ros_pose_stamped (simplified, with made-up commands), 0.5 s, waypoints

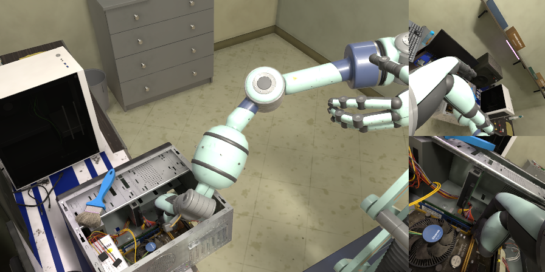R 661 -379 687, 16 -3 -99, 12 -99 5, 0, tips 21 44 80, 17 47 124, 6 44 74, -10 40 66. L 396 -107 1241, 23 -96 -18, -92 -27 27, 96, tips 15 12 123, 21 -106 124, 4 -106 125, -13 -107 122. Camera 849 216 1598, -35 -64 -68, -87 49 -1
right_pose: {position: {x: 0.6612, y: -0.3792, z: 0.6871}, orientation: {x: 0.995, y: 0.060, z: 0.078, w: 0.022}}
right_gripper: {position: 0.0000}
right_thumb: {thumb_x: 0.0210, thumb_y: 0.0440, thumb_z: 0.0802}
right_index: {index_x: 0.0174, index_y: 0.0468, index_z: 0.1242}
right_middle: {middle_x: 0.0061, middle_y: 0.0439, middle_z: 0.0742}
right_ring: {ring_x: -0.0103, ring_y: 0.0405, ring_z: 0.0660}
left_pose: {position: {x: 0.3960, y: -0.1071, z: 1.2414}, orientation: {x: 0.663, y: -0.387, z: 0.444, w: 0.462}}
left_gripper: {position: 0.0960}
left_thumb: {thumb_x: 0.0150, thumb_y: 0.0120, thumb_z: 0.1231}
left_index: {index_x: 0.0211, index_y: -0.1056, index_z: 0.1242}
left_middle: {middle_x: 0.0039, middle_y: -0.1062, middle_z: 0.1253}
left_ring: {ring_x: -0.0126, ring_y: -0.1069, ring_z: 0.1215}

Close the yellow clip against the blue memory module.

right_pose: {position: {x: 0.6585, y: -0.3781, z: 0.6891}, orientation: {x: 0.995, y: 0.061, z: 0.077, w: 0.020}}
right_thumb: {thumb_x: 0.0209, thumb_y: 0.0441, thumb_z: 0.0806}
right_index: {index_x: 0.0167, index_y: 0.0485, index_z: 0.1253}
right_middle: {middle_x: 0.0061, middle_y: 0.0439, middle_z: 0.0741}
right_ring: {ring_x: -0.0101, ring_y: 0.0403, ring_z: 0.0668}
left_pose: {position: {x: 0.3974, y: -0.1074, z: 1.2408}, orientation: {x: 0.663, y: -0.387, z: 0.444, w: 0.462}}
